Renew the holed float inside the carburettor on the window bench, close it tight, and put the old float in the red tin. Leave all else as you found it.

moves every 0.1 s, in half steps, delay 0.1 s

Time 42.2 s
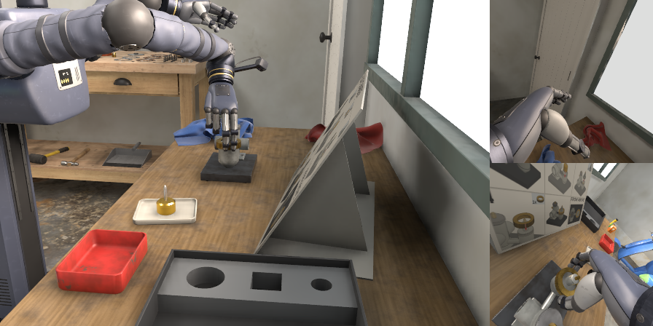C519 R490574504500600500508500400057t515510624i524582625m506583625r490540566l478539560e444507466 L485510587583550474458523412096t515512623i521394624m504394625r487393622l472396602e415470650

Rt500508500i500497500l501500499
Rt501519497i499491499m500492498r500500497l501500497
R500500500500490500500t502528495i499487498m500488497
R500500500500462500500t502525496m500489498r500500497l501500497
R501500499500432500500t501522497m500489498r500500497l501500498
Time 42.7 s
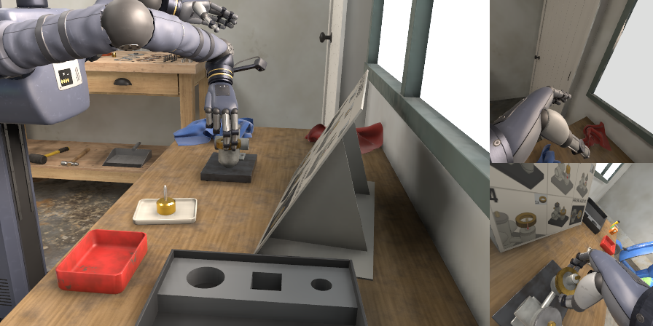C519 R490574505500600500515500401052t515513624i524581625m506580625r490540563l479539557e444507466 L485510587583550474458523412096t515512623i521394624m504394625r487393622l472396602e415470650

R501500499500408500500t501518497i499490499m500491498l500500498e475476439
R501500499500396500500t501515498i499492499m500493499r500500497l500500498
R500500500500392500500t501512499i499494500m500495499l500500498e459482416
R500500500501392501500t501511499i500495500r500501497l500501498
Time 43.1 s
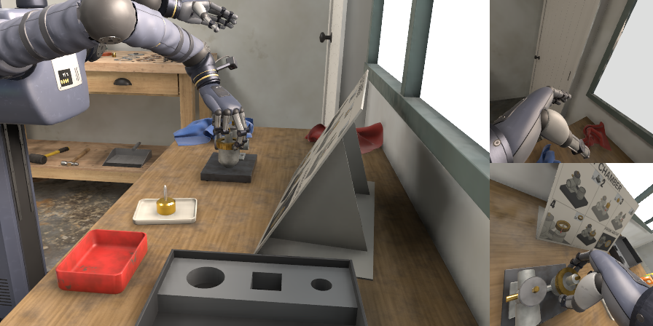C519 R490574504500600500575500434053t515512624i524580625m506580625r490540560l479540554e439503454 L485510587583550474458523412096t515512623i521394624m504394625r487393622l472396602e415471650

R499500499501392501500t501510500m500496500l500501498
R499500499501394499500t501510499e449510419
R500500500501406499500t500510499r500501499l500501499
R499500501501416501500t500511499m500495499l500501499e467498460
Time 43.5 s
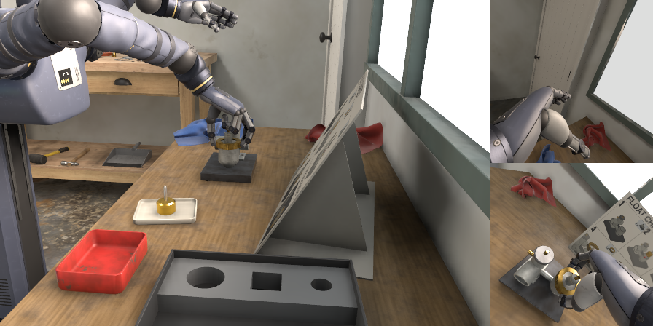C519 R490574504500600499600500508053t516512625i524581626m506580626r490541558l479541552e429503436 L485510587583550474458523412096t515512623i521394624m504394625r487393622l472396602e415471650

R500502500501422501500
R500502500501428501500i499493499r499501499
R500500500503434500500
R500500500501434499500e499550484
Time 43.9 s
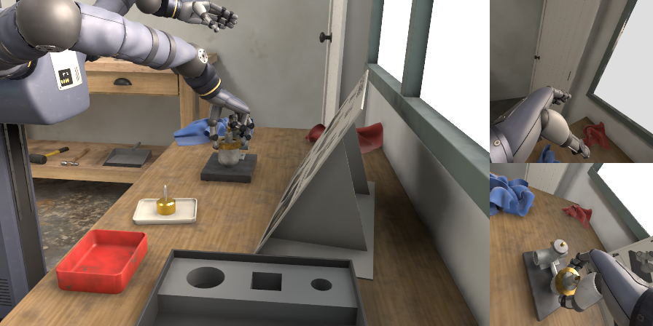C519 R490574504500600500576500565053t515512624i524580625m506580625r490542556l478542551e423506428 L485510587583550474458523412096t515512623i521394624m504394625r487393622l472396602e415471650

R500500500500430500500e508572491
R500500500500434500500r500501499
R500500500501458499500
hold
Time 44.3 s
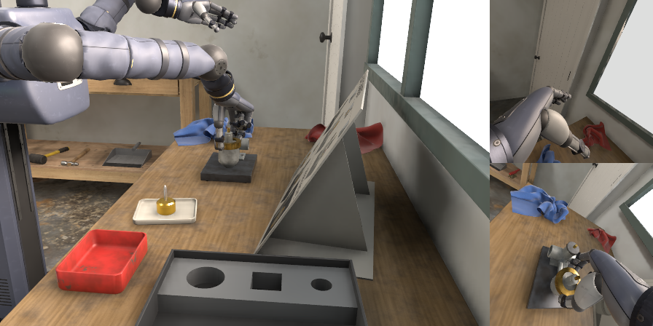C519 R490574504500600500544500590053t516512625i524580625m506580625r490542556l478542551e424516427 L485510587583550474458523412096t515512623i521394624m504394625r487393622l472396602e415470650

hold
hold
R500500500500502500500t500508499i500496500m500496499
R499500499500508500500t500502500i500499500m500499500
R499500499500526500500t500499500i500501500m500501500
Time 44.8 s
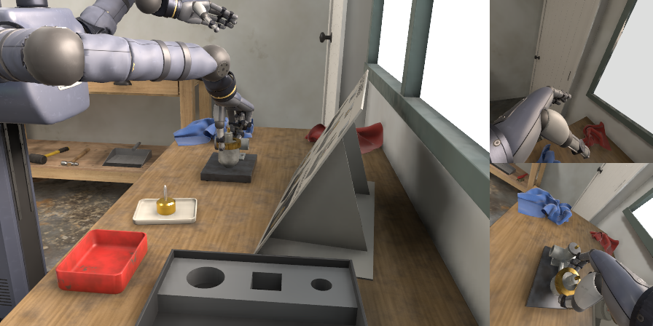C519 R490574504500600500543500590054t516512624i524581625m506580625r490543556l478542551e425517427 L485510587583550474458523412096t515512623i521394624m504394625r487393622l472396602e415470650

R500500500500548500500t500498500i500502500m500502500
R500500500500560500500t501497500i500503500m500503500e490454498
R499498501500566500500t501496500i500504500m500505500r500500501
R499498501500568500500t500497500i500504500r500497503l500499504e502476509
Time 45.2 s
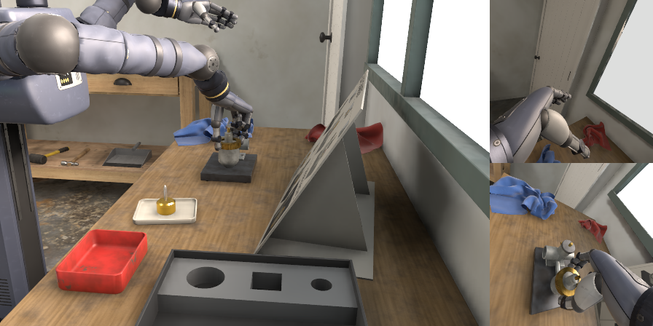C519 R490574504500600500568500574058t515510624i524583625m506583625r490543556l478542551e423511427 L485510587583550474458523412096t515512623i521394624m504394625r487393622l472396602e415470650

R499500501500574500500r500498506l500499503
R500500500500580500500r500499504l501498506
R503498500500586500500r500500503l501499504
R501500501500596500500r500500502l500500503e541486555
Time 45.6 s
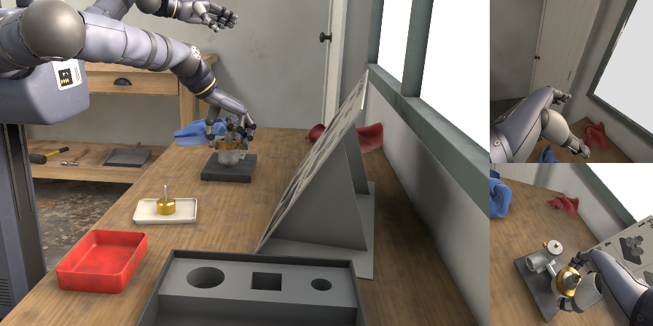C519 R490574504500600500596500528065t516507624i524587625m506587625r490540561l478540555e425508430 L485510587583550474458523412096t515512623i521394624m504394625r487393622l472396602e415470650

R501500501499602501500m501500500r500500502l500500502
R501500501499606501500r500500502e552490585
R500500500499606501500r500500502
R500500500499606501500r500500502l501500501e543506587
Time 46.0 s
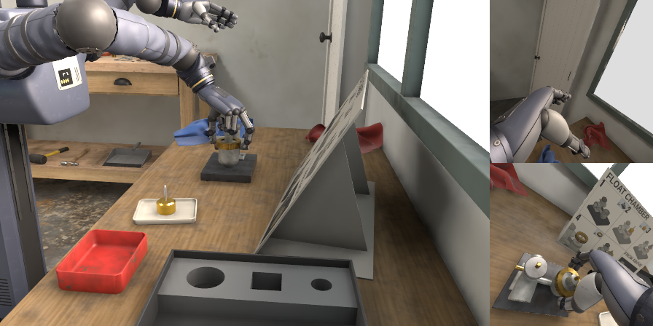C519 R490574504500600501589500455065t515507624i524587625m506587625r490540564l478539559e435505444 L485510587583550474458523412096t515512623i521394624m504394625r487393622l472396602e415470650

R497500500499600501500r500500502
R497500503499582501500e525508564
R499502501500556503500
R499500499499528501500e507496526
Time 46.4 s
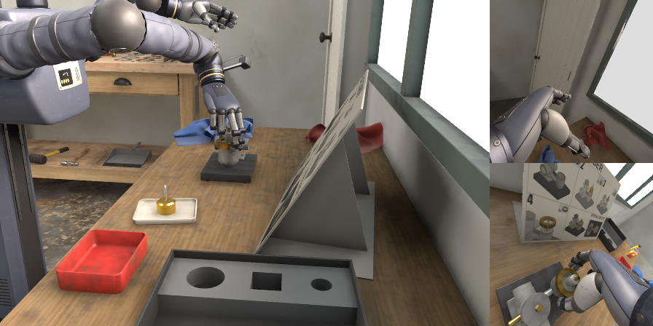C519 R490574504501600501538500408065t515507624i524587625m507587625r490540566l479539560e442507459 L485510587583550474458523412096t515512623i521394624m504394625r487393622l472396602e415470650

R497500500
hold
hold
Rt500505500i500495500m500495500
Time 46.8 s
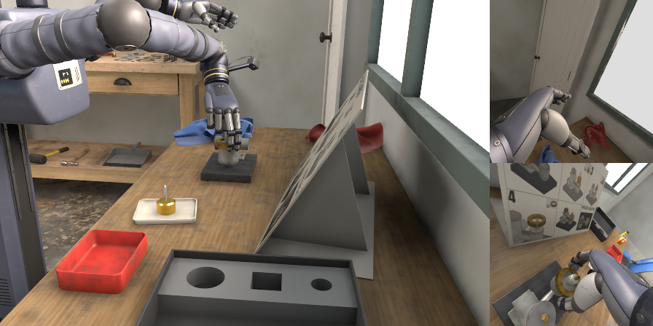C519 R490574504500600500526500404065t515507624i524587625m507587625r490540566l479539560e443507462 L485510587583550474458523412096t515512623i521394624m504394625r487393622l472396602e415470650

hold
Rt500505500i500495500m500495500
Rt499500500i500499500m499500500
Rt500509499i499495500m500496499r500500499l500500499
Rt501521497i499490499m500490498r500500497l500500497
Rt502529494i499486498m500486497
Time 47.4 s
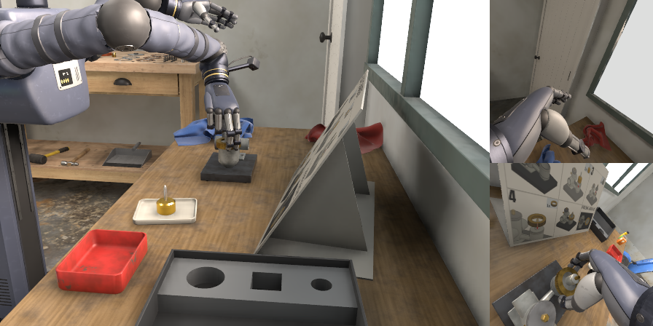C519 R490574504500600500527500404055t515511624i524582625m506582625r490540566l479539559e443507462 L485510587583550474458523412096t515512623i521394624m504394625r487393622l472396602e415470650

Rt502525496i499488499m499489498r500500497l501500497
R501498499t501522497m500489498r500500497l501501498
R501494499t501518498i499490499m500491499l501501498
R500492500501488501500t501514498i500492499m500493499r500500497l500500498
